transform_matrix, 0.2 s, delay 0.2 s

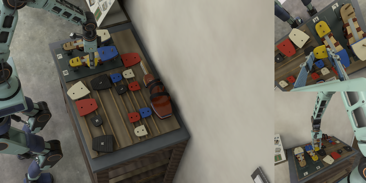R 463 41 138, 0 0 -100, 28 96 0, 52. Base. Camera 191 -1049 1612, 24 48 -84, 93 -37 5
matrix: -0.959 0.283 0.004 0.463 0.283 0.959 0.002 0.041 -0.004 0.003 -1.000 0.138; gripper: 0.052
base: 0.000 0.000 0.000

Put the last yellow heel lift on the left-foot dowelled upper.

matrix: -0.555 0.832 -0.002 0.420 0.832 0.555 0.008 0.134 0.008 0.003 -1.000 0.153; gripper: 0.049
